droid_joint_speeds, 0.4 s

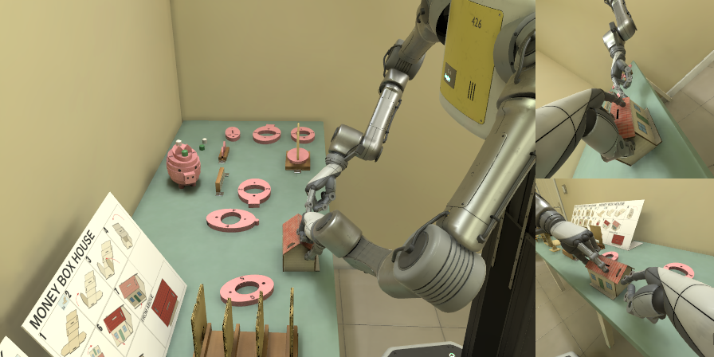R joints -8 60 -55 114 3 -12 76, 344 -219 814, -12 55 -83, 98 22 0, 0, tips 27 86 102, 39 117 131, 5 44 71, -10 41 64. L joints 39 35 -94 99 -7 -9 31, 428 -63 825, 26 -33 -91, 9 95 -31, 36, tips 15 -30 134, 31 -120 130, 6 -43 69, -11 -40 63. Torso joints 871. Base. Camera 631 1018 1606, -9 -88 -47, -99 11 -2

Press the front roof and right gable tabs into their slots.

[0.00, 0.45, 0.09, 0.32, -0.03, 0.01, -0.05, 1.00, 0.000, 0.000, 0.000, -0.020, 0.005, 0.000, 0.000, 0.000, 0.000, 0.000, 0.000, 0.000, 0.06, 0.36, -0.01, 0.34, 0.02, 0.03, 0.05, 0.67, 0.000, 0.000, 0.000, 0.000, 0.000, 0.000, 0.000, 0.000, 0.000, 0.000, 0.000, 0.000, 0.000, 0.000, 0.000, 0.000]
